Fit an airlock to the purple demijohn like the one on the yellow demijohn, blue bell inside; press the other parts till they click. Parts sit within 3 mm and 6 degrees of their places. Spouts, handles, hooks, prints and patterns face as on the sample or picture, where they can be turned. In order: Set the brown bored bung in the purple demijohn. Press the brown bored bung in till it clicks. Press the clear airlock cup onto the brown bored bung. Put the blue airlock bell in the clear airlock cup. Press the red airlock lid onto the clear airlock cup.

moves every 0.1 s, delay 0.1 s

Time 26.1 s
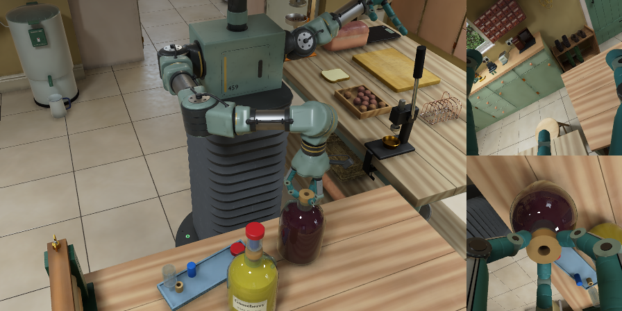C539 R550701462501600499439500421033t500475645i521512645m479513645e482649479 L613609545535523409406504465142t500582647i571459647m429459647e631628647

R499518500
hold
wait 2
R499507500
R499498500
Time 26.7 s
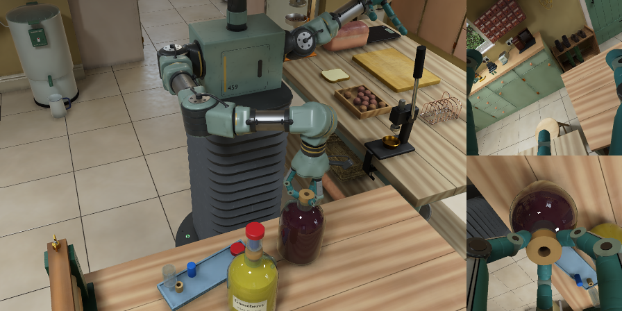C539 R550701462501600499439500421033t500475645i521511645m479513643e482650479 L613609545535523409406504465142t500582647i571459647m429459647e631628647

R499496500
hold
hold
hold
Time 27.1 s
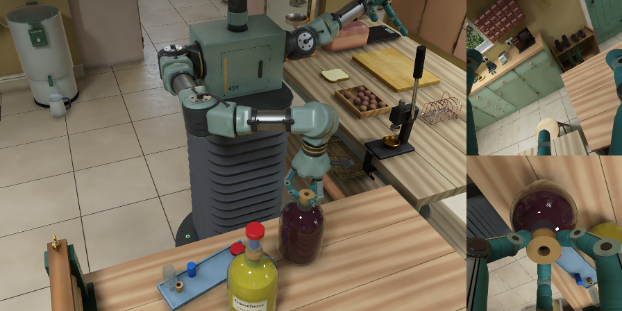C539 R550700462500600500439500421033t500475645i521512645m478512645e482649479 L613609544535523409406504465142t500582647i571459647m429459647e630628647

hold
hold
R499498500t500518492i477487488m523487488
R499497500t500506498i492495497m509495497
